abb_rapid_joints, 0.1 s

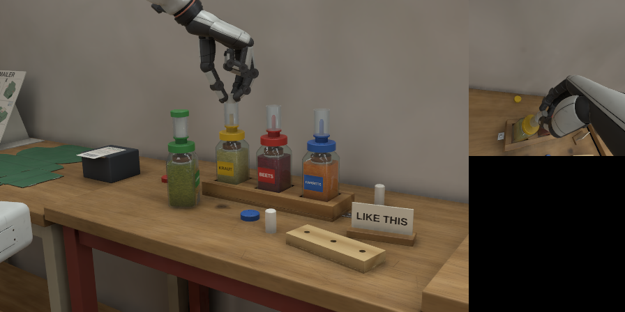R joints 29 11 104 -40 34 38, 608 -345 239, 6 -5 -100, 60 -79 7, 9, tips 21 52 176, 34 83 178, 8 80 177, -14 61 80, -31 59 72. Torso joints 517. Base. Camera -568 -695 393, 93 27 -24, 27 -96 -3
MoveAbsJ [28.9,11.3,103.7,-39.7,34.3,37.6], vmax, fine, tool0;
g_MoveTo 8.5;
Set_thumb [21.1,51.8,175.9];
Set_index [34.4,83.3,177.6];
Set_middle [8.4,80.0,177.3];
Set_ring [-14.2,61.2,79.6];
Set_little [-31.5,59.2,72.3];
Set_torso [517.5];
Set_base [0.0,0.0,0.0];

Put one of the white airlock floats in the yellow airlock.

g_MoveTo 0.0;
Set_thumb [21.6,51.2,176.0];
Set_ring [-14.4,61.5,79.4];
Set_little [-30.5,59.3,73.0];
Set_base [-0.1,0.0,0.0];
